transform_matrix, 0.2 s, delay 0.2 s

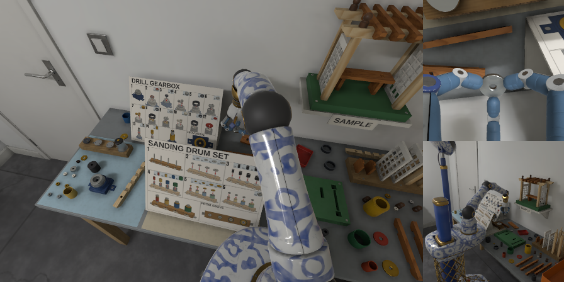R 621 183 120, 2 0 -100, 62 78 1, 30, tips 0 -24 132, 20 11 132, -19 11 132. Base. Camera 14 167 780, 61 13 -78, 20 -98 0
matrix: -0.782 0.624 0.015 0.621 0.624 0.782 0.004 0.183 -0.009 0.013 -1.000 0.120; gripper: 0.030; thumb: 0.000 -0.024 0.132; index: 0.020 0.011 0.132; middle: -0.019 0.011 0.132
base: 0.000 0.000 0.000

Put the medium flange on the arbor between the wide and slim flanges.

matrix: -0.622 0.783 0.014 0.582 0.783 0.622 0.002 0.213 -0.007 0.012 -1.000 0.130; gripper: 0.015; thumb: 0.000 -0.022 0.131; index: 0.017 0.009 0.130; middle: -0.016 0.010 0.130
